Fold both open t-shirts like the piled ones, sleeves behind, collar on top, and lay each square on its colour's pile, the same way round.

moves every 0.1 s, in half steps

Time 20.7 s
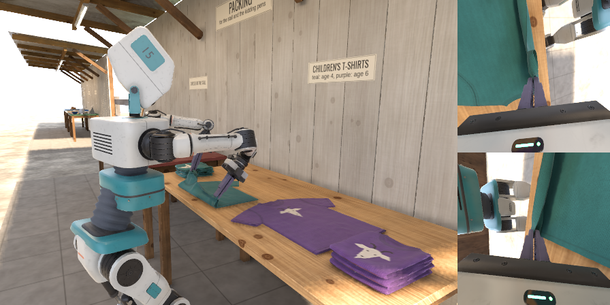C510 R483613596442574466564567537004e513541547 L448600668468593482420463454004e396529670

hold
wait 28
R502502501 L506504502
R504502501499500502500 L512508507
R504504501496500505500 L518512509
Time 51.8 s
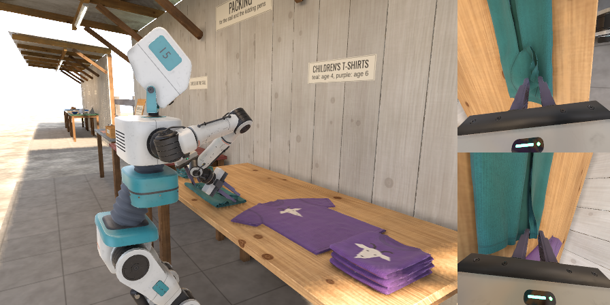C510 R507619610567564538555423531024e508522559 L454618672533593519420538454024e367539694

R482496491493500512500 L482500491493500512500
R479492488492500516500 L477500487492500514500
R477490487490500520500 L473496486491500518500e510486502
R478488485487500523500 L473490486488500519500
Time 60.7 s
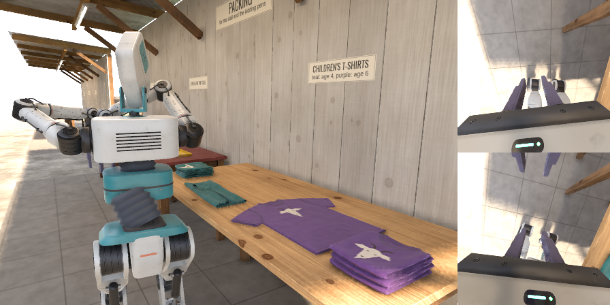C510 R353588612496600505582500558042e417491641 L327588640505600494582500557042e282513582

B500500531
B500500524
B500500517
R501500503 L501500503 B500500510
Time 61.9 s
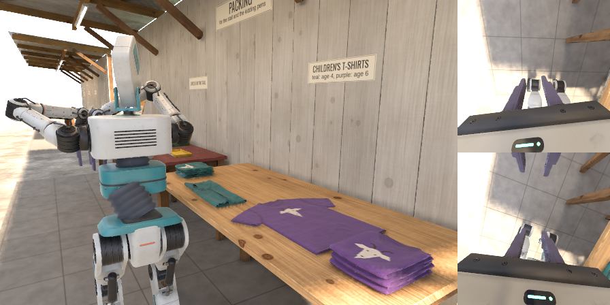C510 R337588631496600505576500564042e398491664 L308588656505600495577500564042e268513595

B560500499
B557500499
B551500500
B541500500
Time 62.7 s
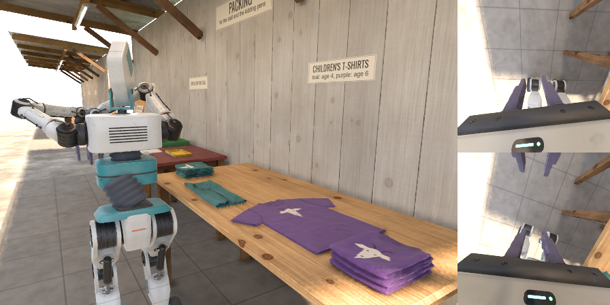C510 R320588662496600505577500564042e382492695 L292588688505600494577500564042e252513626

B499500490
B501500484
B502500478
L502500501 B503500472
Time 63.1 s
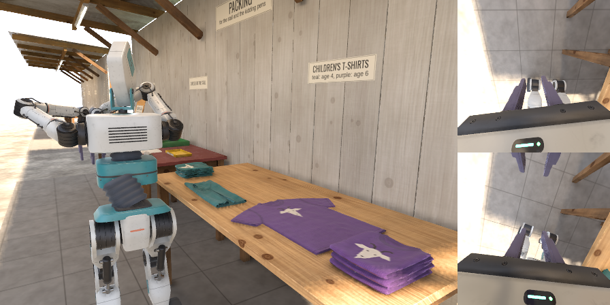C510 R323588664496600505580500561042e386491695 L296588691505600495580500560042e253513632

B503500466
B503500460
B504500455
B504500450
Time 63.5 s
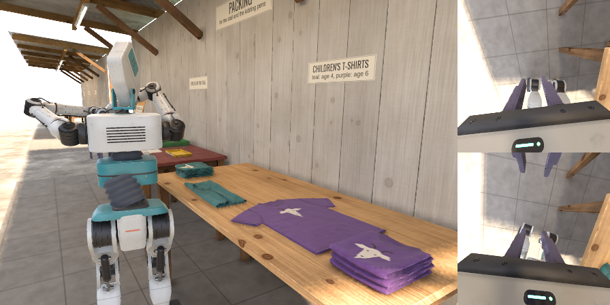C510 R329588672497600506586500550042e395491695 L305588702504600494587500550042e256512648

L501500503 B504500446
R502500501 B504499441
B505499437
B505500433
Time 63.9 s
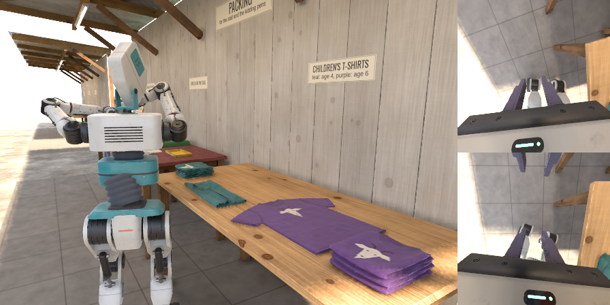C510 R340588682498600506594500534042e409491692 L322588716503600493594500534042e263512672

B505500429
B505500426
B506500424
B506499422
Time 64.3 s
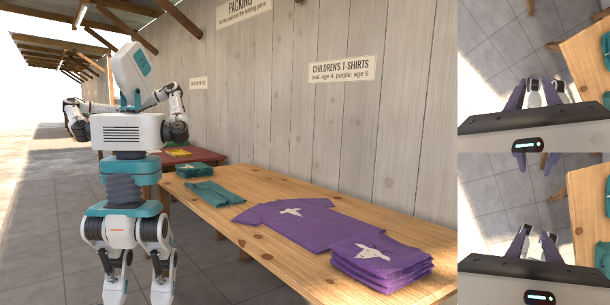C510 R355588691499600506599500512042e425491685 L346588728501600493599500511042e279512699

B506499420
B506500419
B506500418
B506499417
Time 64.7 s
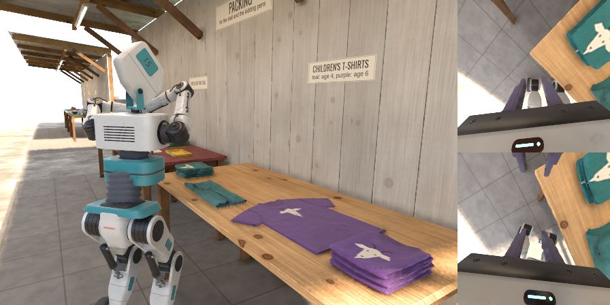C510 R374588697501600506599500486042e441491674 L375588735499600493599500486042e302512724

B506499417
B506500418
L500500500 B506500419
B506500420
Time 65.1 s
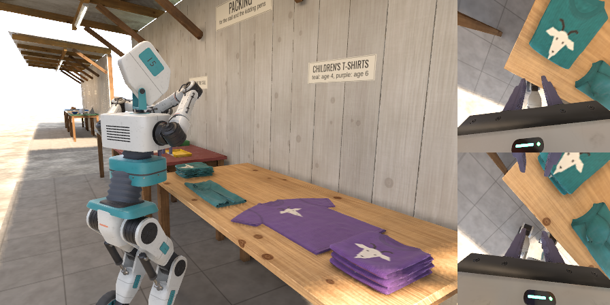C510 R395588698502600506592500461042e453491658 L405588735497600493592500461042e332512742

B506499422
B506499425
B505500427
B505500430
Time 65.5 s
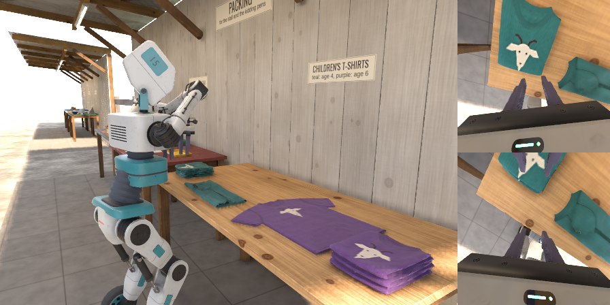C510 R413588694504600505581500441042e460491642 L432588727496600494580500440042e363512752

B505500434
B505500438
B504500442
B504499446
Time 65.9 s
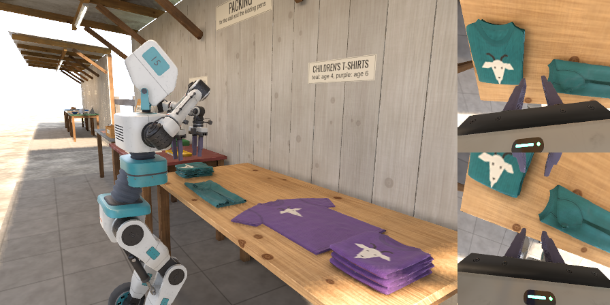C510 R427588688505600504567500426042e463491627 L452588717495600495567500426042e389512754

B504499451
L500500500 B503500456
B503500462
L497500501 B502500467
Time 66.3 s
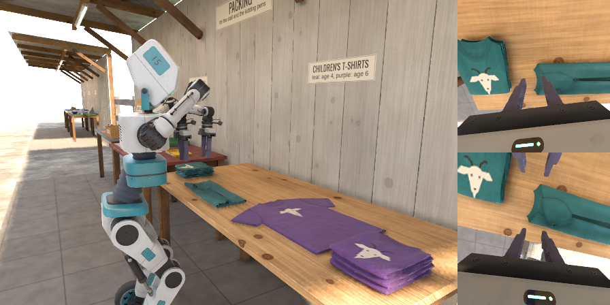C510 R437588681505600504556500417042e464491616 L465588706494600496556500417042e408512752

B502500473
B502500479
R499500502 L499500502 B501500485
R499500502 L499500502 B500500491
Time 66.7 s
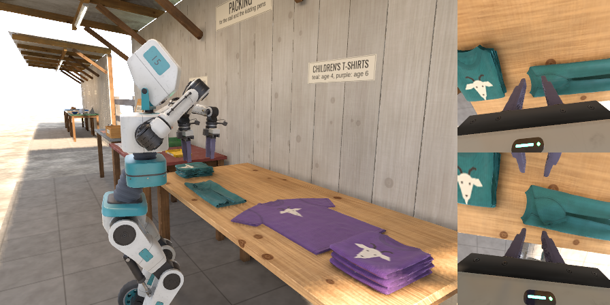C510 R441588678505600503550500414042e463491611 L471588701494600496550500413042e417513751

hold
hold
hold
hold
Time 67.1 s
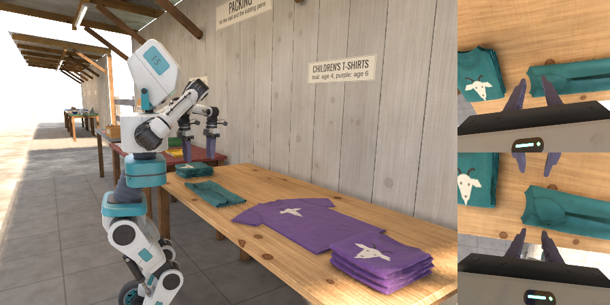C510 R441588677506600503550500413042e463492611 L471588701494600496550500413042e417513751

R499510502 L499510497
R499520504 L499520497
R499534504500502500500 L498534495500502500500
R498542506e510524519 L498544493
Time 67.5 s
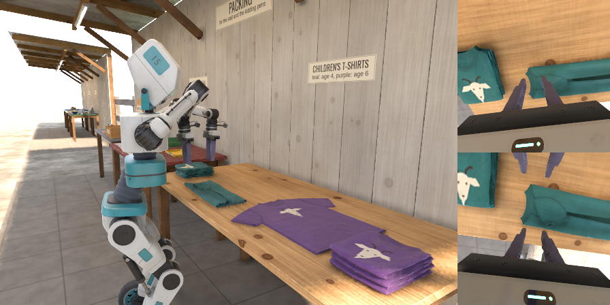C510 R441592678506600503550500413042e463493613 L471592700494600496549500413042e418514751

R498548506500502500500e518538520 L498548493500502500500
R500552506500504500500e520544520 L496552494500502500500
R499552508e520548520 L498552495500502500500
R497552507e521548519 L498552493
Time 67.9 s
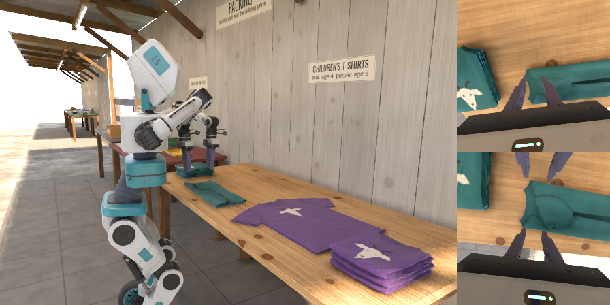C510 R440603680506600503548500412042e467503618 L470603699494600497548500412042e421519751

R498554506e519550518 L498552493
R498552506e518552515 L498552495
R499550504e516554515 L497552497
R499548504e515552510 L500546496
